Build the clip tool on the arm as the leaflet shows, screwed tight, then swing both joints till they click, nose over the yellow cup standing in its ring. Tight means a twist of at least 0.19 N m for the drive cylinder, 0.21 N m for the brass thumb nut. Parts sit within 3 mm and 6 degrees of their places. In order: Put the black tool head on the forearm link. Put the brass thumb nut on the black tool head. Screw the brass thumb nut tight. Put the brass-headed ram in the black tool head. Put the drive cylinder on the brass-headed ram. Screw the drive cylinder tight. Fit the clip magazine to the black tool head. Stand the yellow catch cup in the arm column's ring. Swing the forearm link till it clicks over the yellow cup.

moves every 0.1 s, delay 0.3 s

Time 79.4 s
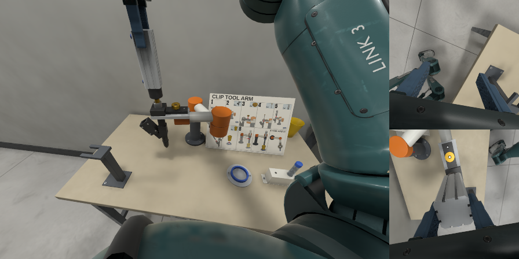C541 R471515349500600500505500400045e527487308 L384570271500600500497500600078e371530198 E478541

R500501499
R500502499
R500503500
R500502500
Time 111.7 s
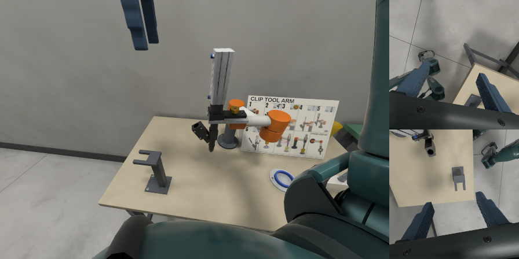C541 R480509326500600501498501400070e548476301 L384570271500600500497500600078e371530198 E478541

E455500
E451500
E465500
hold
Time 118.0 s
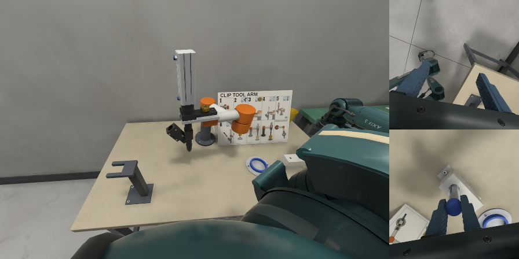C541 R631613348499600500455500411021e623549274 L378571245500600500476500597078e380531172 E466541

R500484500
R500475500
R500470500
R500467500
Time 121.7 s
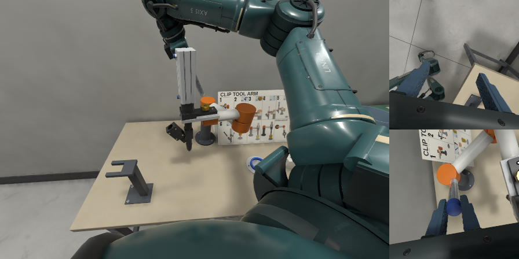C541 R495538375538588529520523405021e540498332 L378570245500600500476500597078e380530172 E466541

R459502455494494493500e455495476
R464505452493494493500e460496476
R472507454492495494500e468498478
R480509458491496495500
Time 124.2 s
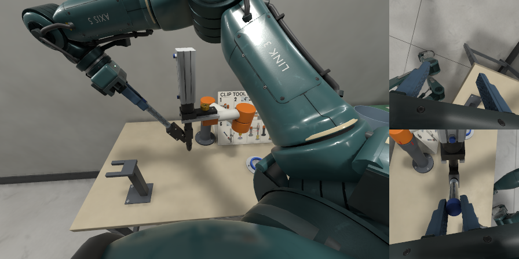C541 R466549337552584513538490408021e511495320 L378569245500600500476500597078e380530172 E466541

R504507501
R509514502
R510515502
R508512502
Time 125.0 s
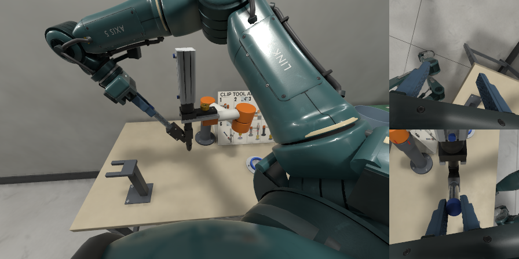C541 R470555338553584513538490408021e514495323 L378569245500600500476500597078e380530172 E466541

R499500500
hold
hold
hold
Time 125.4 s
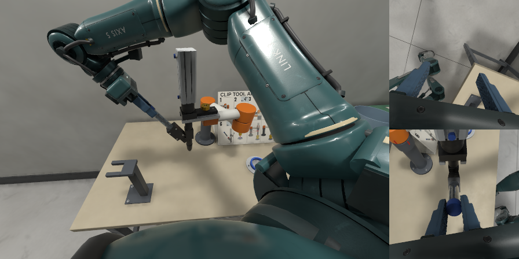C541 R470556338552584512538490408031e514496323 L378570245500600500476500597078e380530172 E466541

hold
R496494500
R493488499
R490483497
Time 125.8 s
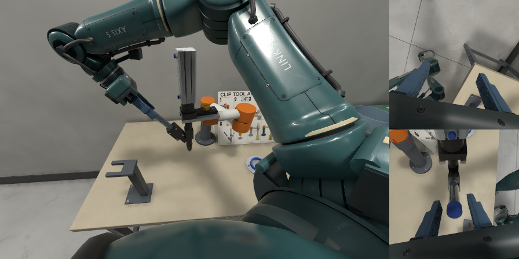C541 R470555338552585512538490408042e514495323 L378569245500600500476500597078e380530172 E466541

R487482494501499500500
R485486483502497503500e492488484
R486494470503495505500e496480478
R498511464503496504500e503483485
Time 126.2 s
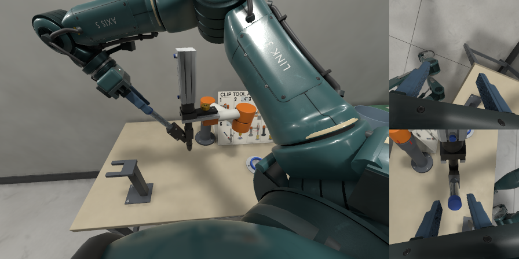C541 R465549337552585513538490408042e511494320 L378569245500600500476500597078e380530172 E466541

R513529465e509491497
R526537474499501499500e513496506
R533536482498503498500
R532531487497504497500
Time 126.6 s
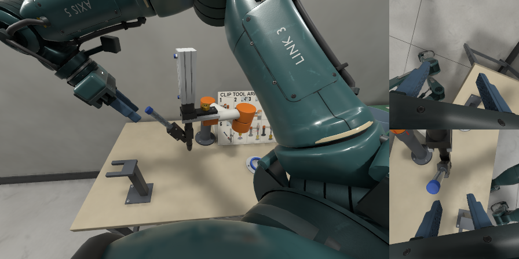C541 R466556321547586519544496410042e512488314 L378570245500600500476500597078e380530172 E466541

R527524491497504496500
R515513495498503497500
R505504498
hold
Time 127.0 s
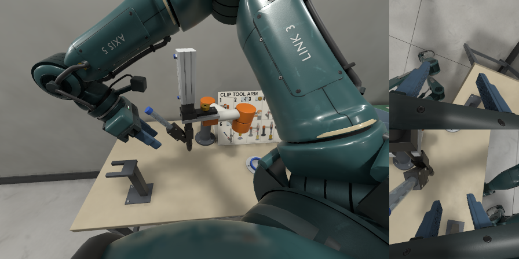C541 R478568316552585513539491408042e517489318 L378570245500600500476500597078e380530172 E466541

hold
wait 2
B499499500
B498496500
B496492500
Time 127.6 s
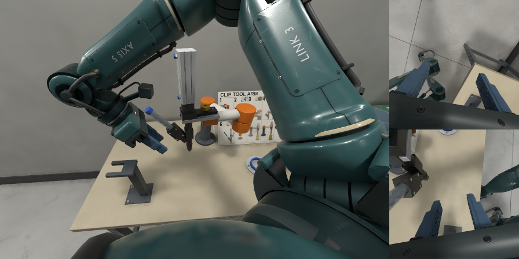C541 R479568316552584513538490408042e517489318 L378570245500600500476500597078e380530172 E466541

B493488500
B490484500
B488480500
B487476500
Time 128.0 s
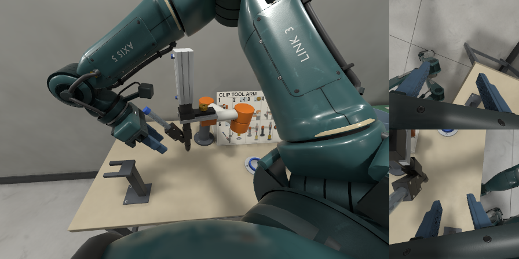C541 R479568316552584513538490408042e517489318 L378570245500600500476500597078e381530172 E466541

B485473500
B483471500
B481469500
B480466501
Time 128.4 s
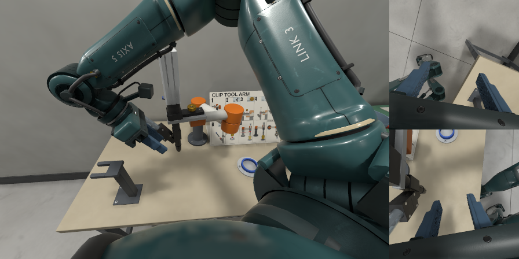C541 R479568316552584513538490408042e517489318 L378570245500600500476500597078e381530172 E466541

R500500500 B480464501
B479463500
B478463500
B478462500
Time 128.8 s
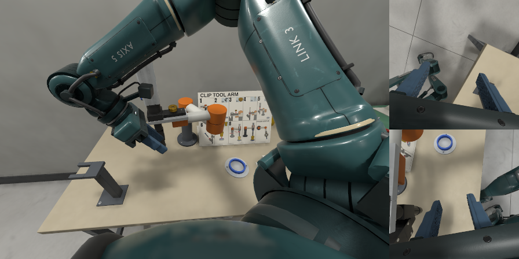C541 R479568316552584513538490408042e515489318 L378570245500600500476500597078e378530172 E466541

B478462500
B478463500
B479464500
B480465500
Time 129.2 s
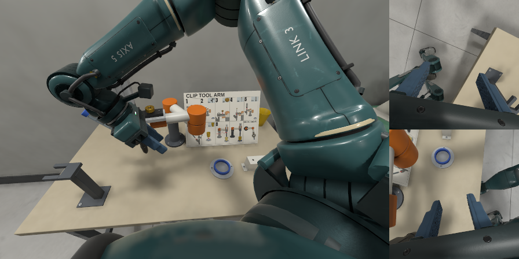C541 R479568316552584513538490408042e515489318 L378570245500600500476500597078e378530172 E466541

B481467501
B483470501
B484473500
B486475500
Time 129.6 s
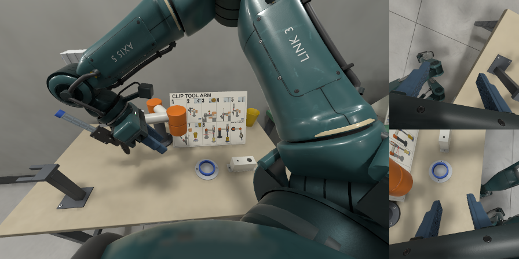C541 R479568316552584513538490408042e517489318 L378570245500600500476500597078e380530172 E466541

B487478500
B490482500
B492487500
B494490500
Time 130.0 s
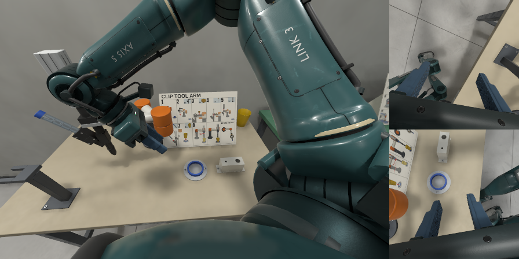C541 R479568316552584513538490408042e517489318 L378570245500600500476500597078e380530172 E466541

B496494500
hold
hold
R507504511500497504500
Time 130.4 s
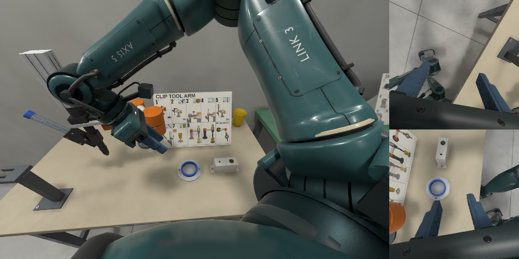C541 R479568316552584513538490408042e517489318 L378570245500600500476500597078e380530172 E466541

R516507524499494507500
R525510533498492508500
R531512536498490507500
R536513538499489507500
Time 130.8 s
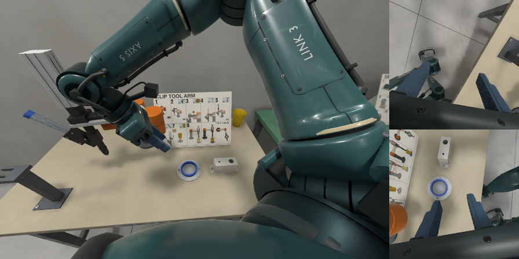C540 R482570321547587514542492410042e523489321 L378570245500600500476500597078e380530172 E466541

R540513539500488506540e561520521
R543513538500488505540e569538525
R545514537500488505540e573549520
R546514536500488504540e571551509
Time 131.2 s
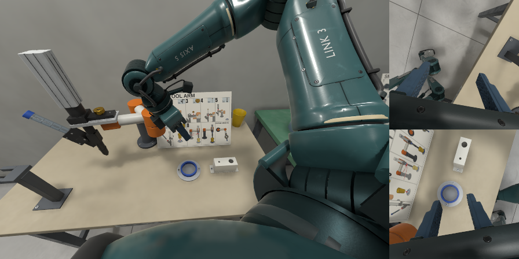C540 R498575338535592519557495418048e547493330 L378570245500600500476500597078e380530172 E466541

R546513535501488503540e567547497
R547512535501488503535e561543487
R548512534501488503500e557541479
R548513533502487503500e550540474
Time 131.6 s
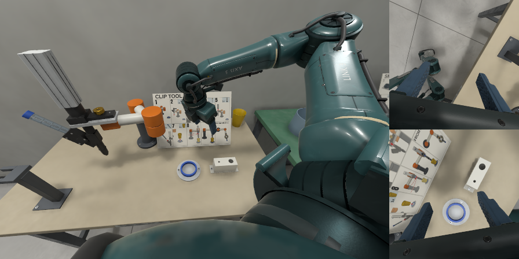C541 R518581353525594525571500430084e577515333 L378570245500600500476500597078e380530172 E466541

R547513533503487502500e544538471
R548513533503487502500
R548513533502487502500
R548513533503486502500
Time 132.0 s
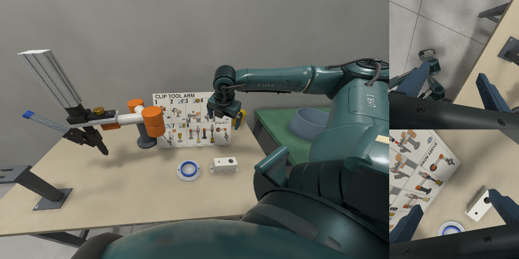C541 R541587369514594531585505447110e600532323 L378570245500600500476500597078e380530172 E466541

R547513534503486501500
R546514536504486501500
R544514538504485501500
R541514540504483500500
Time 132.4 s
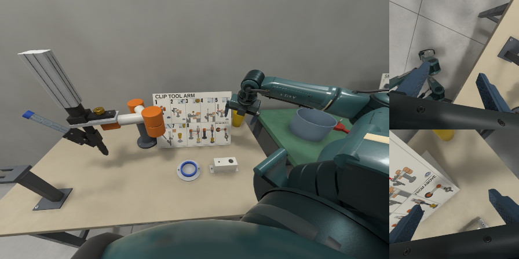C541 R560593382506593536593508463110e611543310 L378570245500600500476500597078e380530172 E466541

R536515544505483499500
R525516549505484498500
R514516552504487497500
R498514549502491497500
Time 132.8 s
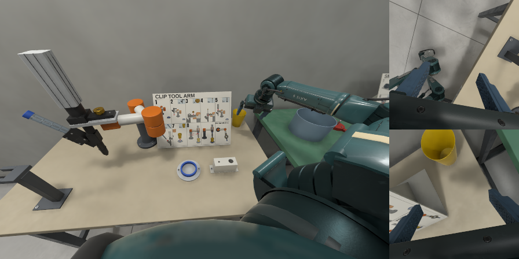C541 R578599399497591541599509487110e612543308 L378570245500600500476500597078e380530172 E466541

R487512542501495496500
R483511532500497495500
R485511522500498495500
R490507512500499497500
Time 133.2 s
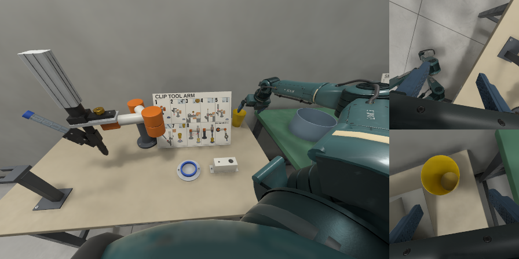C541 R580606419495590543600505502110e599537324 L378570245500600500476500597078e380530172 E466541

R495502504
hold
hold
hold
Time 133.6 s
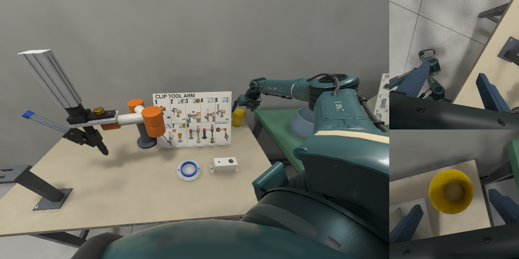C541 R576609425498591542600500504110e590537331 L378570245500600500476500597078e380530172 E466541

hold
R498510507
R496520513
R497525514
R499523512
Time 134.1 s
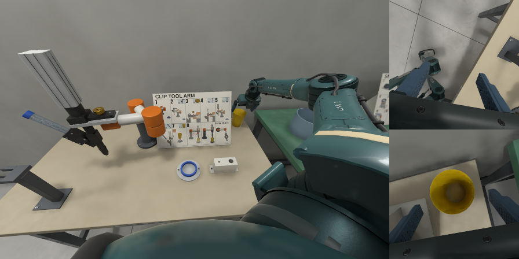C541 R576609425498591542600500504110e589538332 L378570245500600500476500597078e380530172 E466541

R500519509
R499515507
R500509504
hold
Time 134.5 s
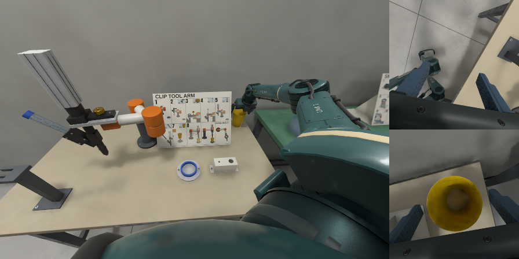C541 R575619431498591542600500504110e579545337 L378570245500600500476500597078e380530172 E466541

hold
hold
R500500500500500500495
hold
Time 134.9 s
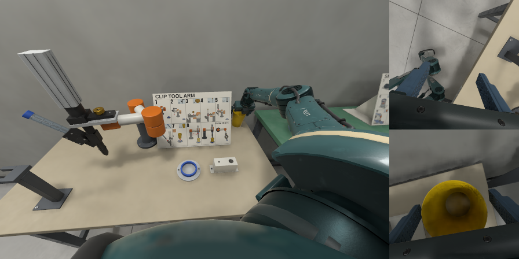C541 R575623432498591542600500504110e577547338 L378570245500600500476500597078e380530172 E466541

hold
R500500500500500500495
hold
R500500500500500500495
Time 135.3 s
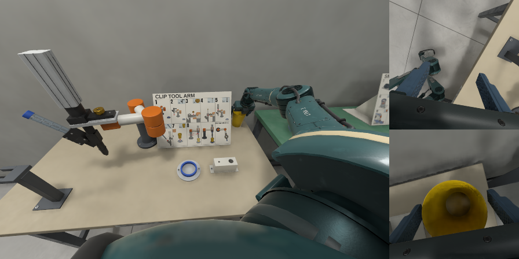C541 R575622432498591542600500504105e577547338 L378570245500600500476500597078e380530172 E466541

hold
R500500500500500500495
hold
R500500500500500500495
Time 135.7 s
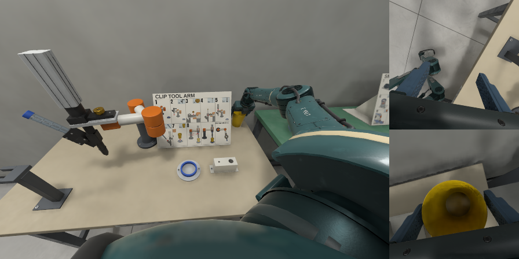C541 R575623432498591542600500504091e577547338 L378570245500600500476500597078e380530172 E466541

hold
R500500500500500500495
hold
R500500500500500500495
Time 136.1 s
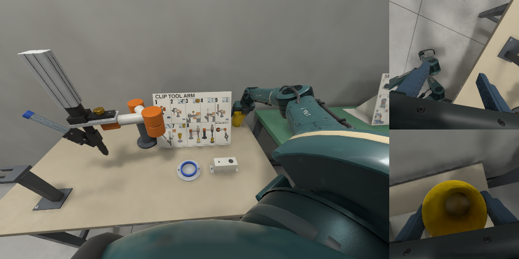C541 R575622432498591542600500504085e577547338 L378570245500600500476500597078e380530172 E466541

hold
R500500500500500500495
R500497500
R500491500
R500485500500500500505
R500481500
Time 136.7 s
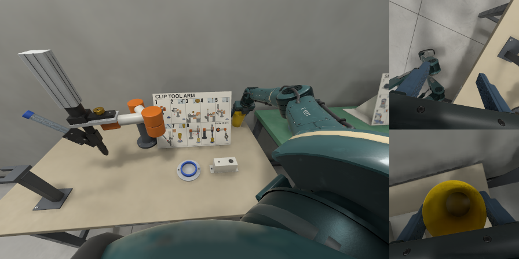C541 R575622432498591542600500504080e577547338 L378570245500600500476500597078e380530172 E466541

R500485500
R500493500
hold
hold
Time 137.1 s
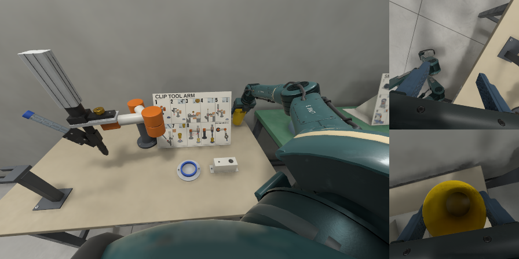C541 R575615432498591542600500504080e579543337 L378570245500600500476500597078e380530172 E466541

R502489491
R503478479
R504476465
R503479455
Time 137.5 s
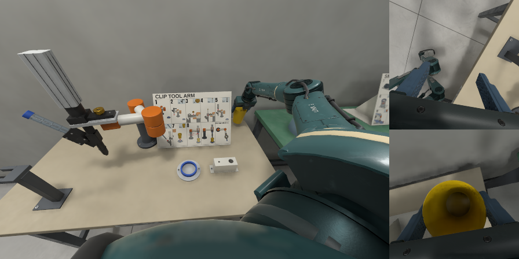C541 R575615432498591542600500504080e582541336 L378570245500600500476500597078e380530172 E466541

R499482448
R495484444499501501500
R488486443499503500500
R482489444499504500500
